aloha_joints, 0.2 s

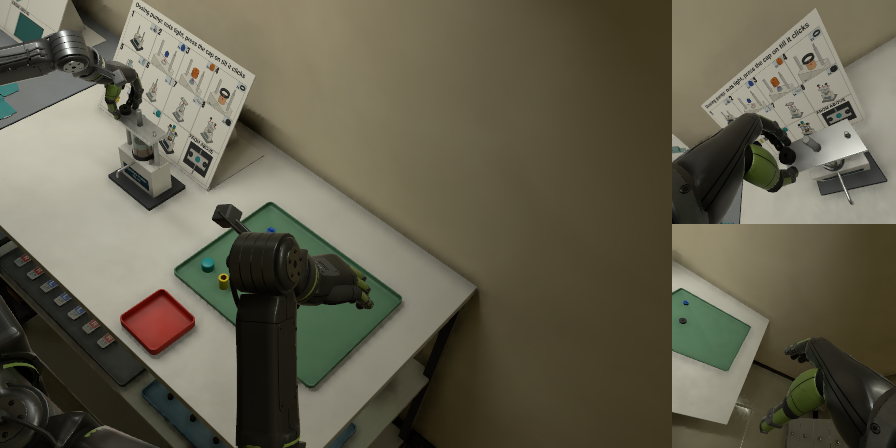R joints 102 64 -50 107 -95 110 -141, 418 -324 1227, 0 0 -100, 100 0 0, 96, tips 15 -12 123, 21 106 124, 4 106 125, -13 107 122, -28 104 102. L joints 83 72 -75 93 64 -70 42, 541 451 999, 0 0 -100, -95 -32 0, 32, tips 15 -23 124, 23 -70 126, 6 -70 125, -10 -40 66, -21 -39 60. Torso joints 405. Base. Camera 9 -709 2017, 50 46 -74, 75 -65 11
[1.445, 1.255, -1.308, 1.622, 1.119, -1.216, 0.734, 0.33, 0.015, -0.023, 0.124, 0.023, -0.070, 0.126, 0.006, -0.070, 0.125, -0.010, -0.040, 0.066, -0.021, -0.039, 0.060, 1.787, 1.111, -0.875, 1.869, -1.666, 1.915, -2.465, 1.00, 0.015, -0.012, 0.123, 0.021, 0.106, 0.124, 0.004, 0.106, 0.125, -0.013, 0.107, 0.122, -0.028, 0.104, 0.102, 0.405, 0.000, 0.000, 0.000]

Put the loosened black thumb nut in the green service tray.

[1.444, 1.256, -1.307, 1.623, 1.117, -1.215, 0.735, 0.34, 0.015, -0.023, 0.124, 0.023, -0.071, 0.126, 0.006, -0.070, 0.125, -0.010, -0.040, 0.065, -0.021, -0.039, 0.060, 1.787, 1.112, -0.874, 1.869, -1.666, 1.915, -2.465, 1.00, 0.015, -0.012, 0.123, 0.021, 0.106, 0.124, 0.004, 0.106, 0.125, -0.013, 0.107, 0.122, -0.028, 0.104, 0.102, 0.405, 0.000, 0.000, -0.001]
